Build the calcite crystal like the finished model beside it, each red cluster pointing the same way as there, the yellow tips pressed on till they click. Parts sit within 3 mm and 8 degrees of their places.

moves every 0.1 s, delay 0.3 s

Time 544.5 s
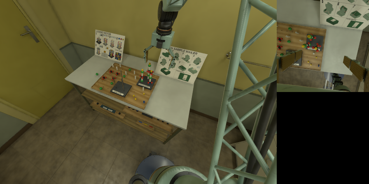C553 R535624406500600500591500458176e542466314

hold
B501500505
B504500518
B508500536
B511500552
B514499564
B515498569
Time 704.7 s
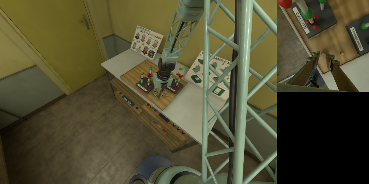C553 R541682373500600499599500516029e543485335

R500501500
hold
R500500500500500500483
hold
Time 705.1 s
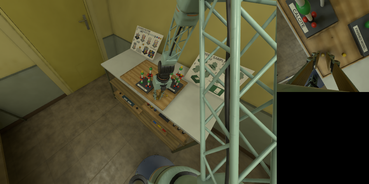C553 R541686373500600500599500516029e543489339

hold
hold
R500499500
R500490500
R500479500
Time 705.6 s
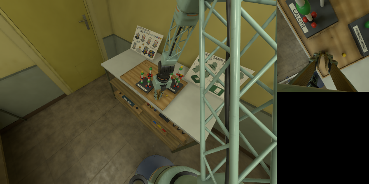C553 R541686373500600500599500516015e543489339

R499465501
R499455502
R498448503
R496447505
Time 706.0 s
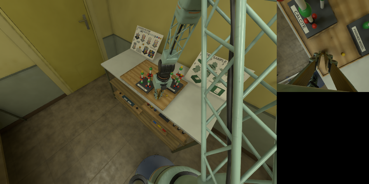C553 R541682373500600500599500516015e543486336

R494448509
R492449513
R488451519
R485455524
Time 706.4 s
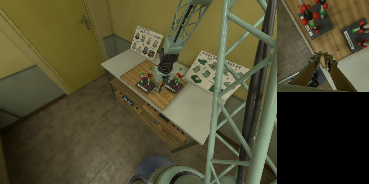C553 R540663374500600501599500516015e543472322

R480463530
R477471536
R474482539
R475491539
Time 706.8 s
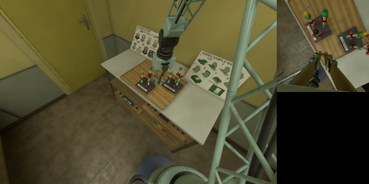C553 R536642381500600500599500516015e542464311

R478500533
R483505525
R491507515
R496507507
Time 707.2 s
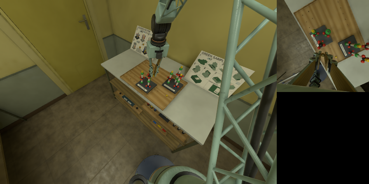C553 R526633396501600499599499516015e537466313

R499505502
R500502500
hold
hold
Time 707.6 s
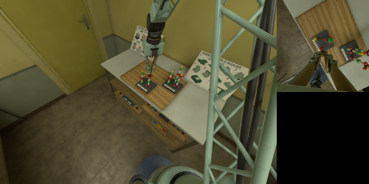C553 R521635403501600499599500516015e534470318

R500504500
R500508500
R500510500
R500509500
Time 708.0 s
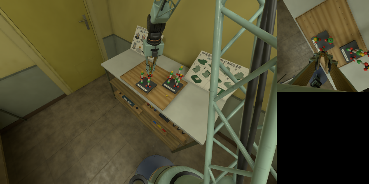C553 R521636403500600500599500516015e534470318

R500507500
R500505500501500500511
hold
hold
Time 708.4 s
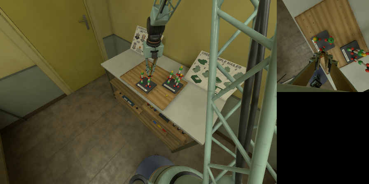C553 R521639403500600499599500516015e534472320

hold
R500499500
R500493500
R500487500500500500474
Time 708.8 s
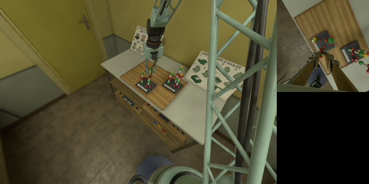C553 R522640403500600500599500516026e534472320

R500488500
hold
hold
hold
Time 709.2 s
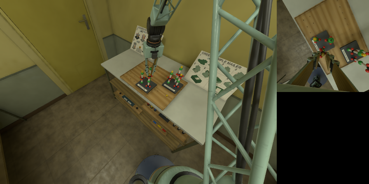C553 R522638403500600500599500516026e534471319

hold
R500501500
R500504500
R500507500
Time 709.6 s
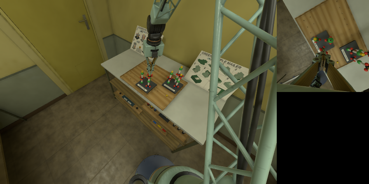C553 R521637403500600500599500516000e534470318

R499509500
R500508500
R500509500
R500511500
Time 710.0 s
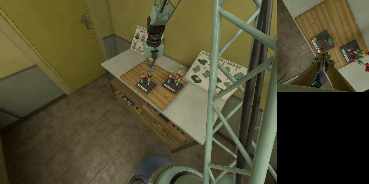C553 R521638403500600500599500516000e534471319

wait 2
R500501500
R504491498499500500523
R519485490
R536484482
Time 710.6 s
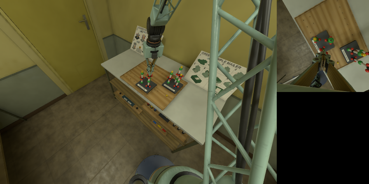C553 R521638403500600500599500516000e534471319

R547493476
R549503475
R548511475
R547518476
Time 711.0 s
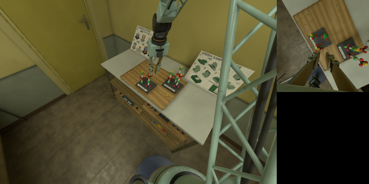C553 R531634398500600500599500516029e538467315

R543526478
R538534481
R531542485
R524548488
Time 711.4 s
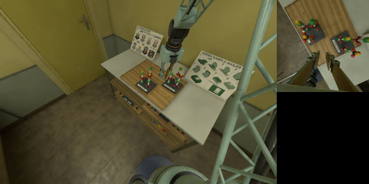C553 R550639388499600500599501516029e549464311

R516550491
R510548495
R505541497
R502532499
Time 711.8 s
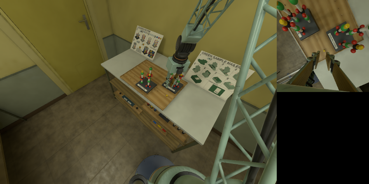C553 R562656382499600500599501516029e557470319

R500520500
R500511500
R500505499
hold
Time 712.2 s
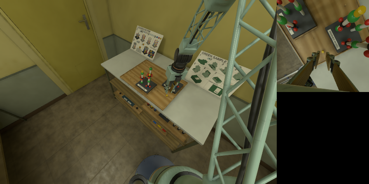C553 R564672381500600499599500516029e560480330

R500500500
hold
hold
hold
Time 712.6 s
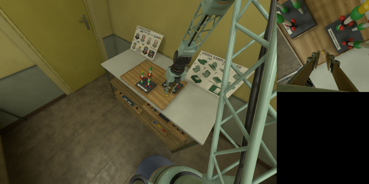C553 R564674380500600500599500516029e560482332

R500511500
R500522500
R500529501
R500526500
R500518500
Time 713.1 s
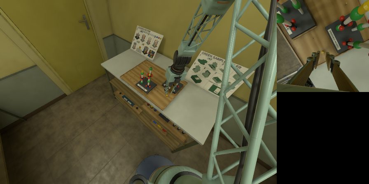C553 R564675381500600500599500516029e560483334

R500511500
hold
hold
hold
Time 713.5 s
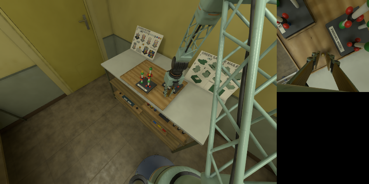C553 R564686381500600499599500516029e561490340

R500500500500500500483
R500500500
hold
hold
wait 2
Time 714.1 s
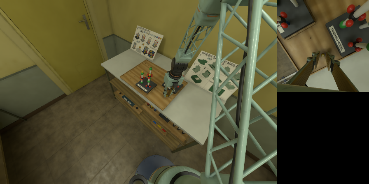C553 R564686381500600500599500516029e561491341

hold
hold
R500498500
R500489500
R500476500
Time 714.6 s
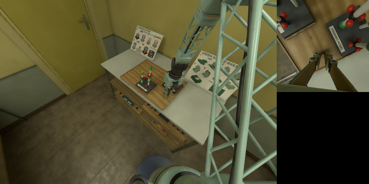C553 R564686381500600500599500516016e561491341

R499460501
R498449502
R495443505
R492443508
